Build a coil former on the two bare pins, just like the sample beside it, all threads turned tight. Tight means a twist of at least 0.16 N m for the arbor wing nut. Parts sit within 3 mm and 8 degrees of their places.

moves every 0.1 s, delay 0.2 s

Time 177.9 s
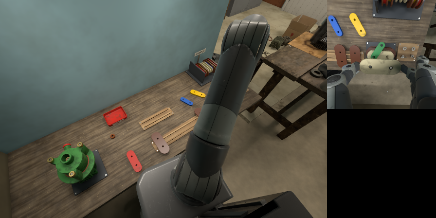C555 R607663422501600501584498554109t500430676i530602674m500562678r470595676e554557345 E477555

hold
R500507500
R500516500
R500523500
R500526500
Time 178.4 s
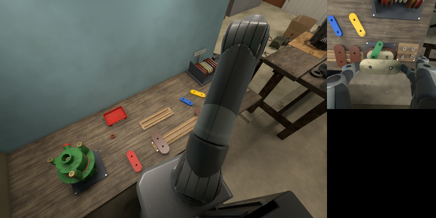C555 R607664422501600501584498554109t500430676i530603674m500562678r470595676e554558346 E477555

R499526499
R500522500
R500516500
R500510500
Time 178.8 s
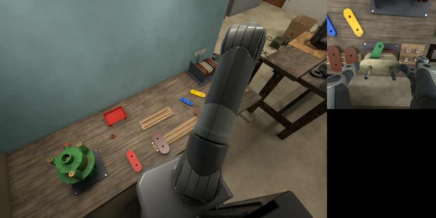C555 R607675422501600501584499554109t500430676i530602674m500562678r470595676e555562348 E477555

R500505499
hold
hold
R499500500
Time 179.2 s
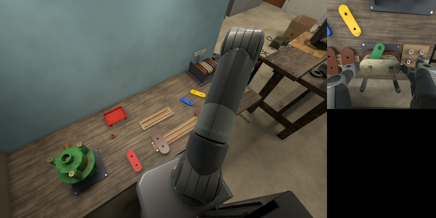C555 R607680422501600501584498554109t500430676i530602674m500562678r470595676e556564350 E477555

hold
hold
R499500500
hold
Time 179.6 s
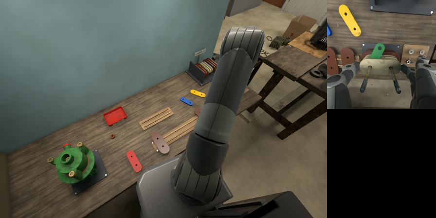C555 R607680422501600501584498554109t500430676i530602674m500562678r470595676e556564350 E477555

hold
hold
R500492500
R500484500
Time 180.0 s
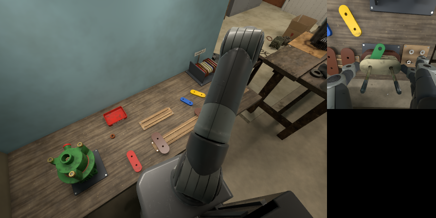C555 R606681422501600501584498554109t500430676i530602674m500562678r470595676e556564350 E477555

R500481500
R500481500
R500481500
R500480500
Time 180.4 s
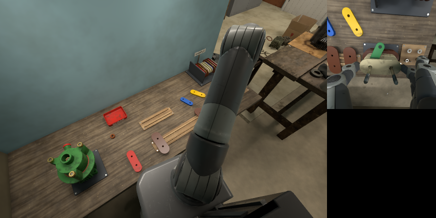C555 R606675422501600501584498554109t500430676i530602674m500562678r470595676e555562348 E477555

R500480500
R500480500
R500481500
R498481500
